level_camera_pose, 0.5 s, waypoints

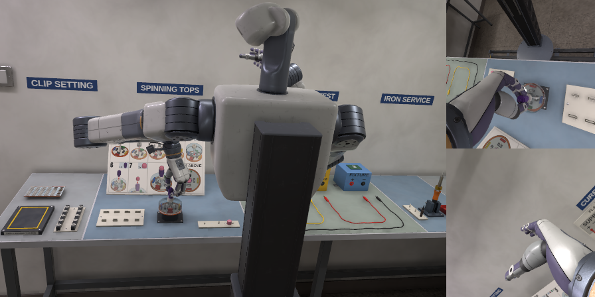R 108 163 1479, -92 -12 39, 40 -8 91, 96, tips 15 -12 123, 21 106 124, 4 106 125, -13 107 122, -28 104 102. L -146 676 1297, -27 94 23, -74 -35 58, 14, tips 16 -32 124, 24 -59 125, 6 -63 125, -10 -43 56, -22 -42 51. Base. Camera 1594, 3 35 94, 100 -8 0
R527541620408488539540492591096t500500500i500500500m500500500r500500500l500500500 L464669574473594523426465558014t500500500i500500500m500500500r500500500l500500500 B500500500

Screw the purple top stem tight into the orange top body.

L463670574508593535520464591000t500475490i498510496m499514494l501501501
